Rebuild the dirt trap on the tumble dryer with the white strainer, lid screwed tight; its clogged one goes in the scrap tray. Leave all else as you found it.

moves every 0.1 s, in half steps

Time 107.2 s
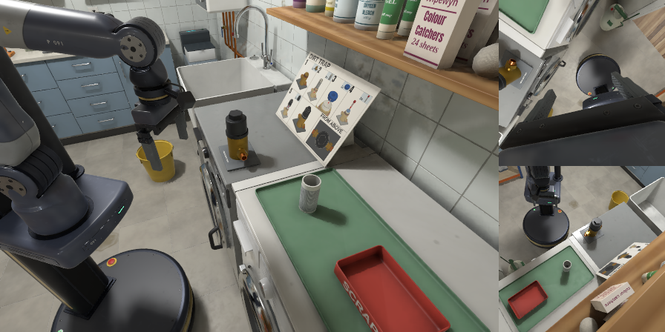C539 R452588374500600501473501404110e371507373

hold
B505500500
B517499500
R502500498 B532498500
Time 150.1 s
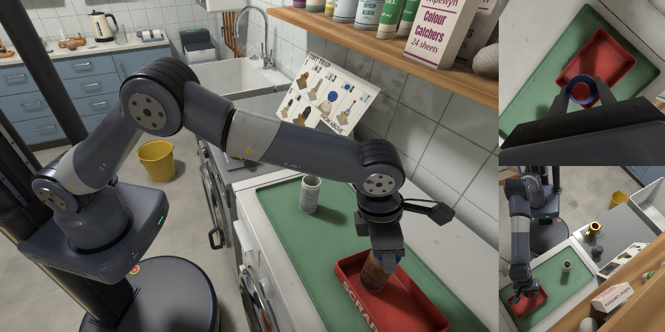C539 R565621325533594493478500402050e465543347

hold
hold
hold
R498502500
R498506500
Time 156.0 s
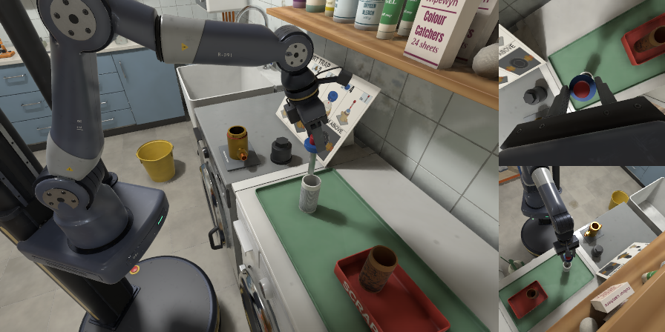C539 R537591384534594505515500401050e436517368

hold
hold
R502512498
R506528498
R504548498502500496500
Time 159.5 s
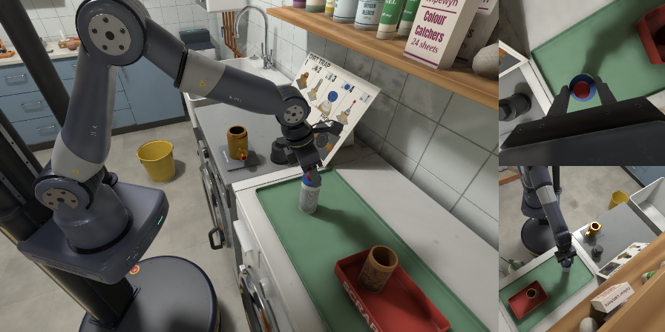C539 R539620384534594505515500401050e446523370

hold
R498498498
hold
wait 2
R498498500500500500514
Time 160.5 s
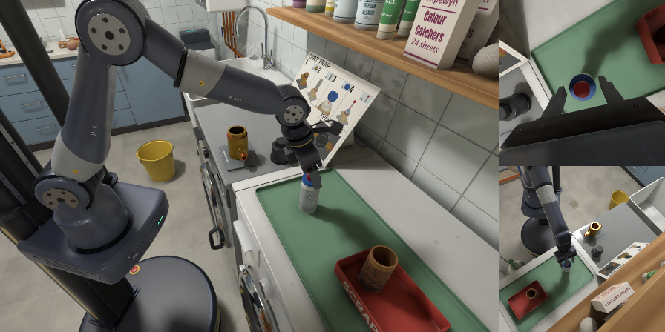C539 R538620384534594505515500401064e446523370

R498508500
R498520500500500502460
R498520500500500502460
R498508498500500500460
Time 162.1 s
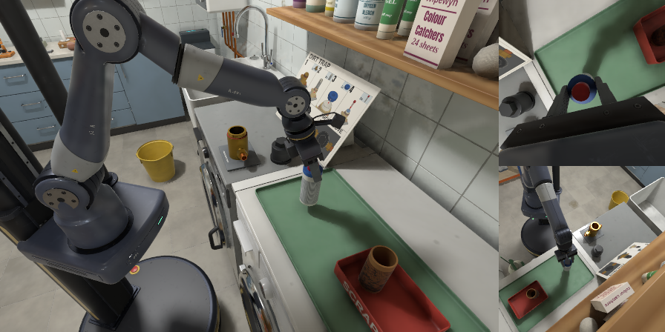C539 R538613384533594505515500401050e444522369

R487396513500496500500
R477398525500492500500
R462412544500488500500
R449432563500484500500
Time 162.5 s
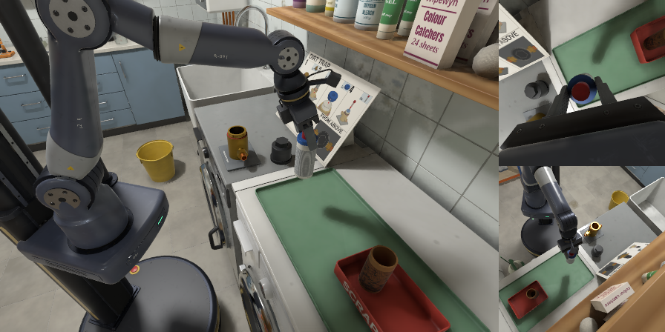C539 R532593392533594507522500403050e434516370

R438454576500480500500
R430474582502476500500
R431490584502476500500
R431496586500478500500
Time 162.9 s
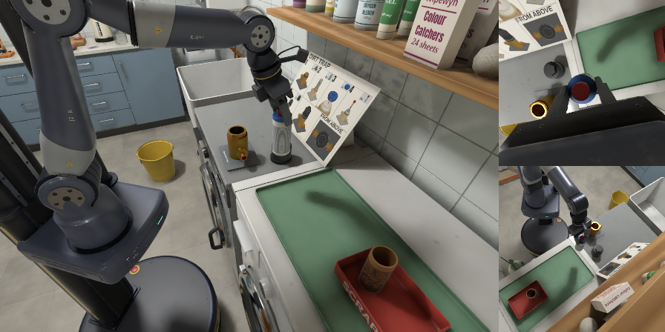C539 R517588410531594513539500408050e424512373

R429496586500476500500
R429496584502476500500
R429496584502476500500
R431496584500476500500
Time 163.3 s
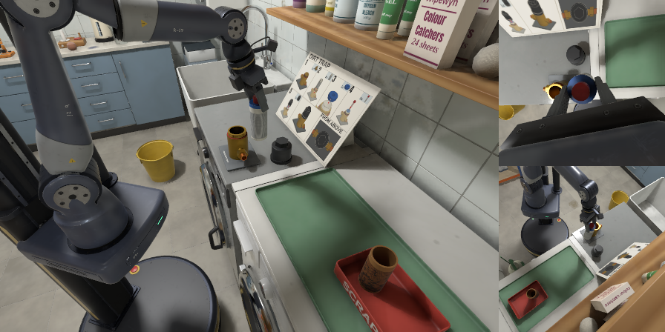C539 R502588430529594519555500416050e416510375

R429498586500478502500
R431500584502478502500
R440502573502480500500
R451508559502482500500
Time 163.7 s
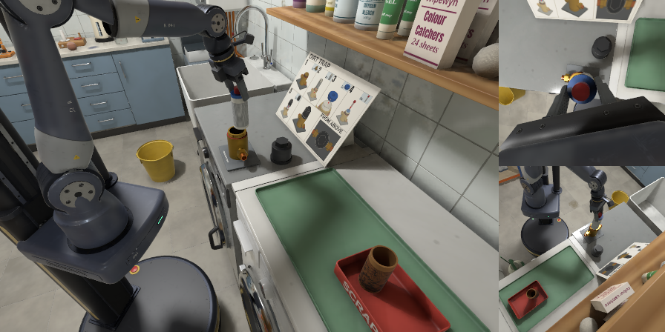C539 R488588447525594523567500426050e413510378

R468520534
R485528513500496500500
R496518502
hold
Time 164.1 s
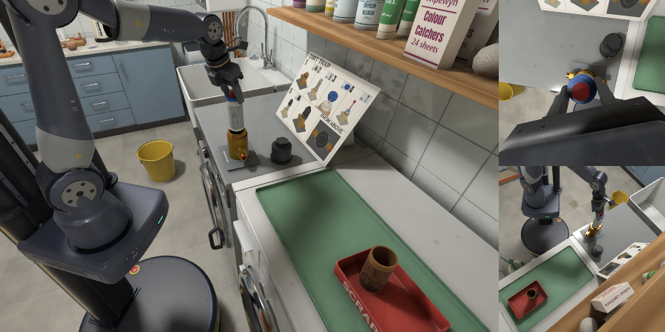C539 R485593450524594524570500428050e413511380

hold
R498498498
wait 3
R500498498
R498502498
R498506498
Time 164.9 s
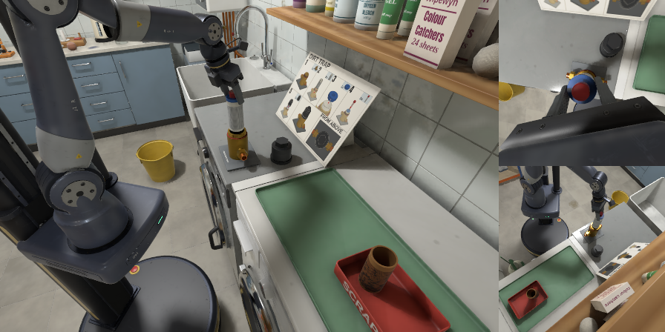C539 R484594451524594524570500428050e413511381

R498508498
R498508498
R498508498
R498506498
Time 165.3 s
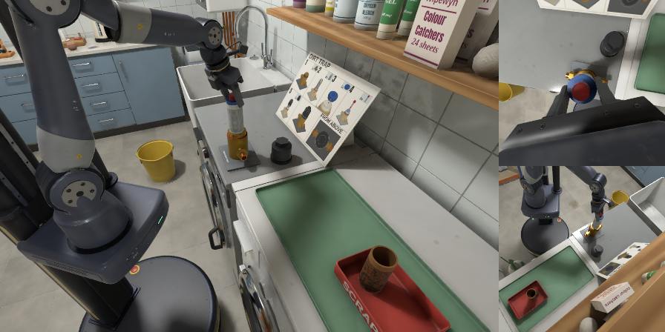C539 R484596451524594524570500428050e414511381

hold
hold
hold
R500510498
R500524498
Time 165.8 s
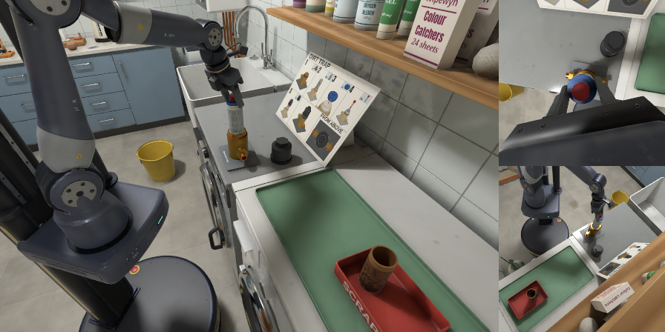C539 R485597451525594524570500428050e414511381

R498546496
R500558498
R500556496
R498556496
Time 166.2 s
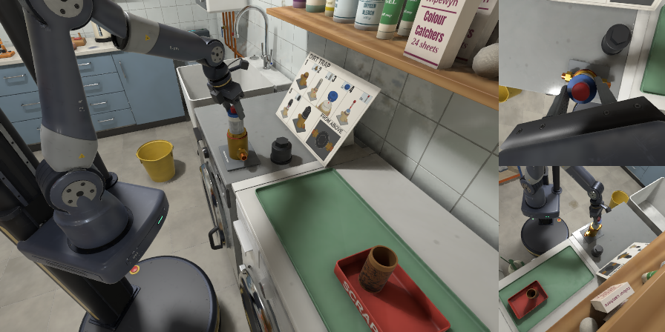C539 R485609451524594524570500428050e418513385

R498548498
R498538498
R498526498
R498516498
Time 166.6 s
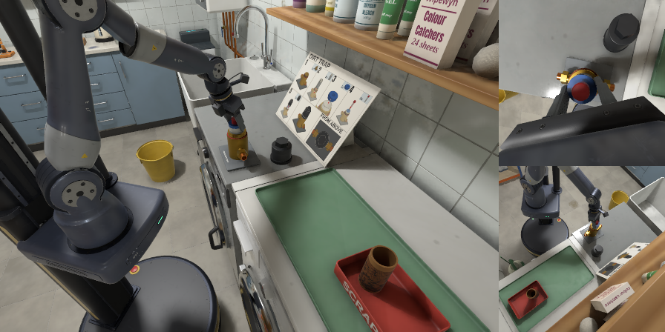C539 R485618451524594524570500428050e421515388

R498506498
hold
hold
R498498498500498500512
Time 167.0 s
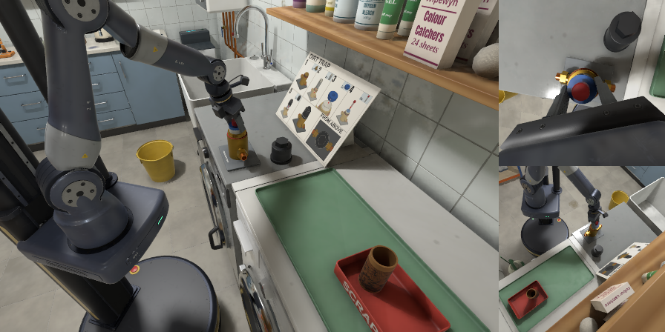C539 R485619451524594524570500428050e421515388

hold
hold
R500500498
R500492498500502500534
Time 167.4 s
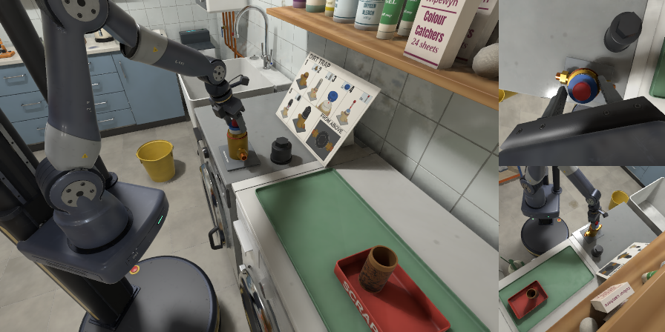C539 R485619451524594524570500429066e421515388

R500476498
R500456498500498500500
R504440498500496502500
R512444497498488502500
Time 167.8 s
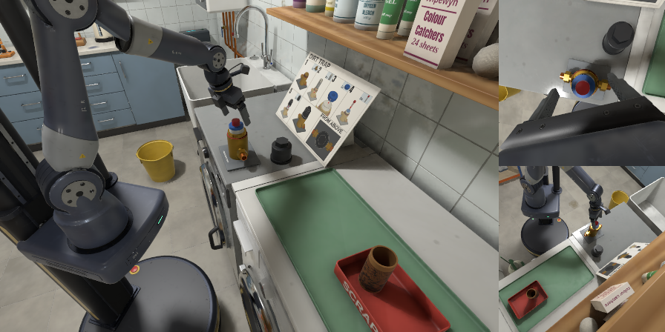C539 R485609450523594524572500430096e419513385

R524466497494476504500
R540492494492462506500
R554512491488448509500
R559522489486442509500
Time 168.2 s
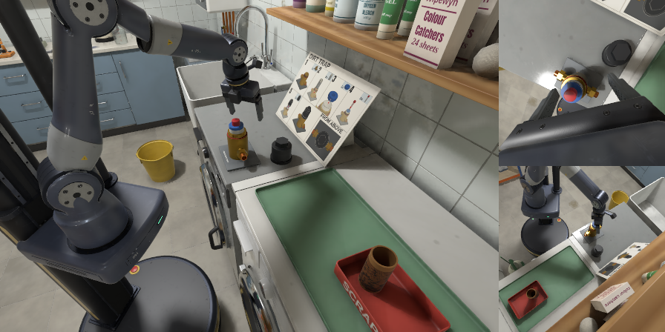C539 R495608449510597522590500457096e426516387

R561526489484438507500
R563526488484438503500
R565524486484438501500
R571538482482438497500
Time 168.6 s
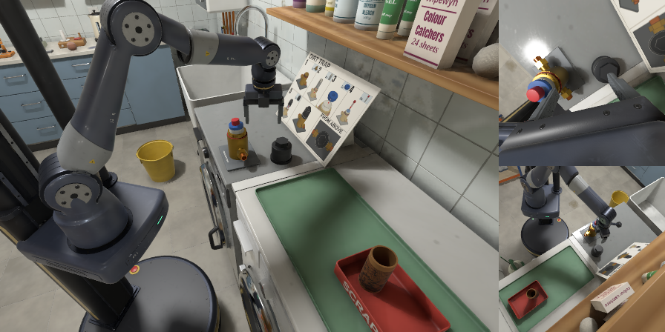C539 R509614447498599513600501503096e442527394

R569530486484438495500
R561530487484442495500
R551544489488450495500
R536550494492466494500
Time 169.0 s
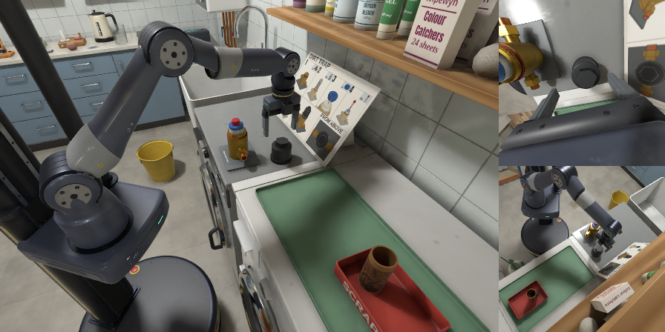C539 R522623445498600501591501542096e454540400

R516542497496484496500
R504526498
R498510498
hold
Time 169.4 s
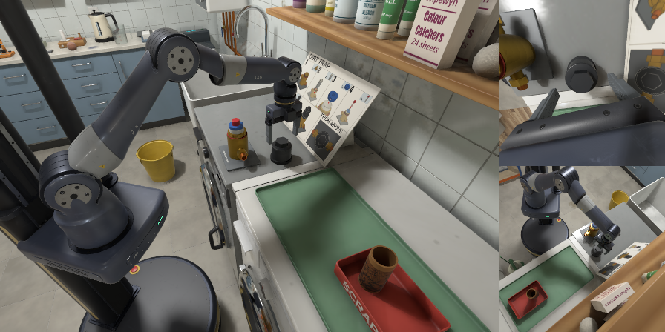C539 R524628445499600500589501546096e456543401

hold
hold
hold
R498508500500500500494
R496520500
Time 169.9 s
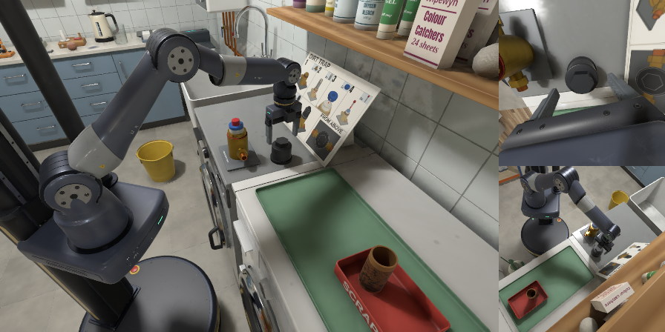C539 R523629445499600500589501546090e456543401

R496534500
R498542498
R498546498
R498544498
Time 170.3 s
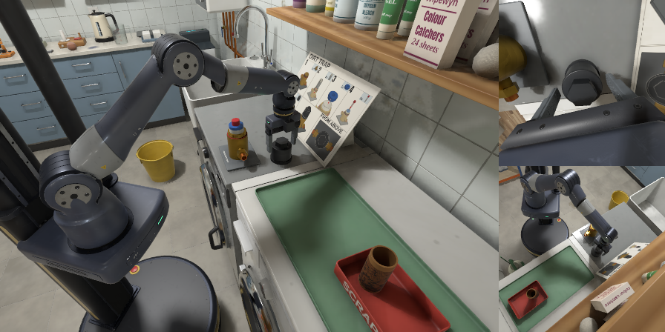C539 R523639445499600500589501546090e458546402

R498536498
R498524498
R498512498
hold
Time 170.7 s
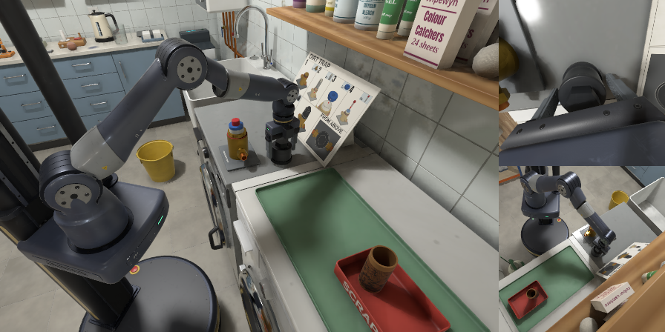C539 R523644445499600500589501546090e459549403

hold
R498498500500498500460
R500498500500498500460
R498498498500500500460
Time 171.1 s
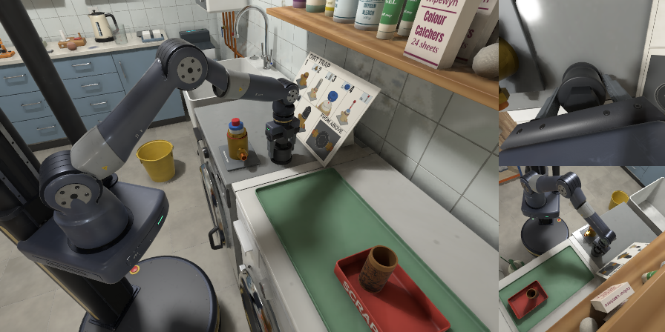C539 R523644445499600500588501547074e460549403

R498498498500500498460
R498498498500500498460
R498498498500500500490
R498498498500500500490
R500498498500500500490
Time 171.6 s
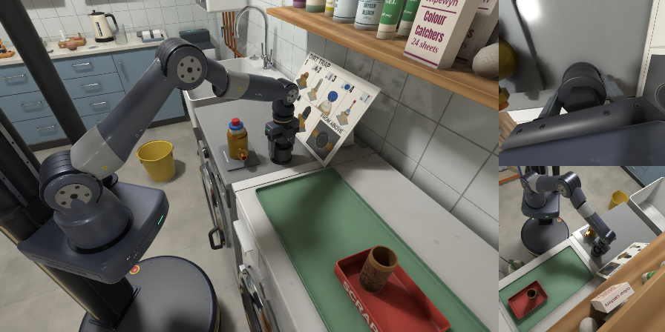C539 R523644445500600500588500547071e459549403

hold
hold
hold
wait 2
R498482500500492500500
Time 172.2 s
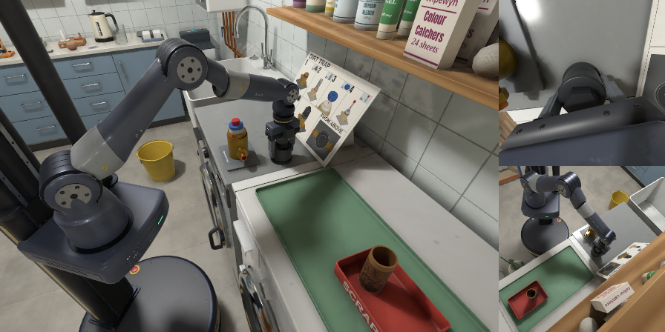C539 R523644445499600500588501547071e459549403

R498462500500482500500
R498434500500470500500
R498412498502458500500
R498398498502450500500
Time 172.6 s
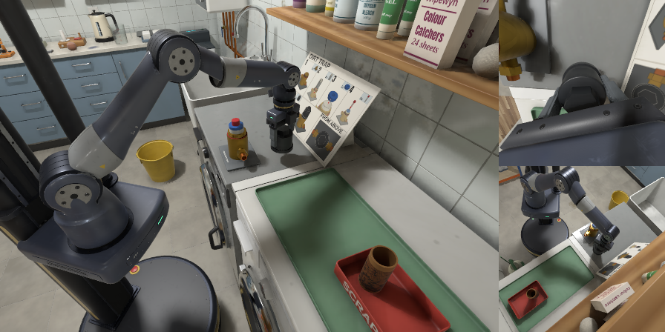C539 R523628445500600500572500569071e457544401

R496394498500446500500
R486398501500440500500
R474406503500438500500
R458420504500436500500
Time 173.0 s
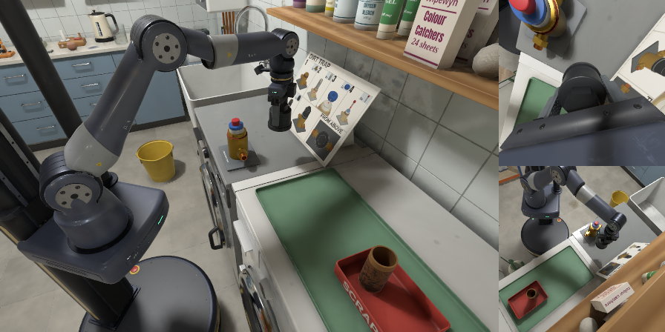C539 R520607446500600500534500594071e451536399

R444436505500436500500
R426454508500434500500
R412470511500434500500
R402484509498436502500
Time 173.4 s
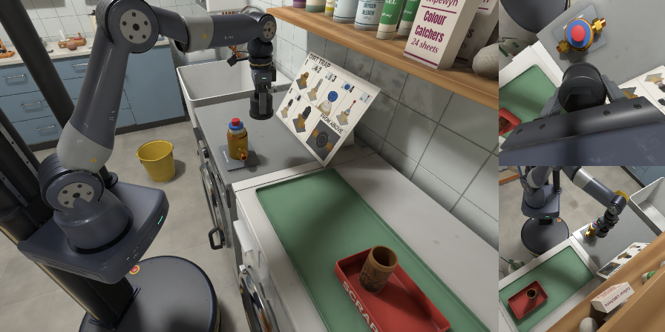C539 R503599448500600500484500599071e439526396

R398494510500440502500
R410506509500448500500
R430516506500460500500
R458536504500476502500
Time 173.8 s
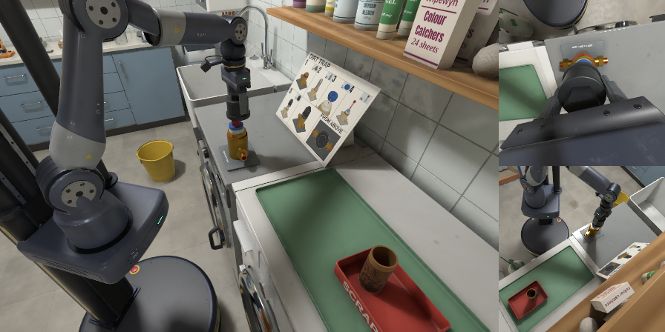C539 R485601450500600500450500587071e427519393

R482552501500490502500
R494550498500496500500
R498538498
R498518498
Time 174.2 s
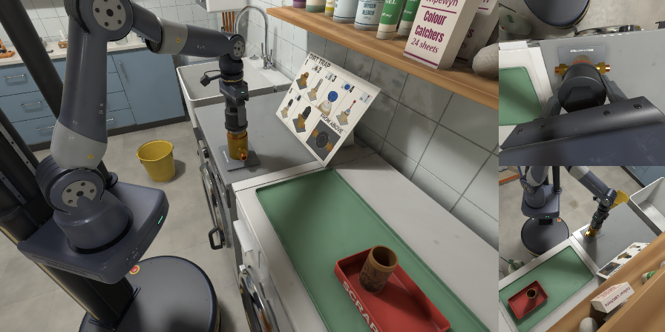C539 R484612450500600500448500585071e428520395

hold
R500498498
R500498498
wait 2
R498500498
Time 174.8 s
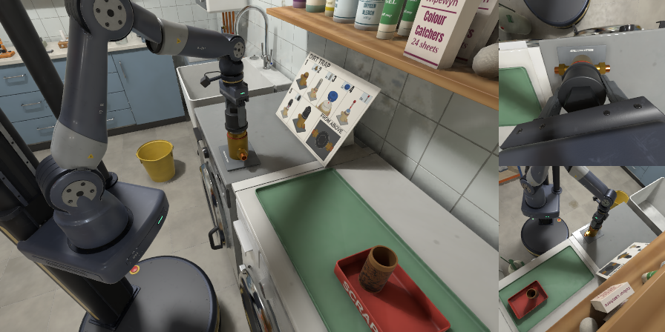C539 R484612450500600500448500585071e428520395

R498502498
R498506498
R500508498
R500508498500500502500
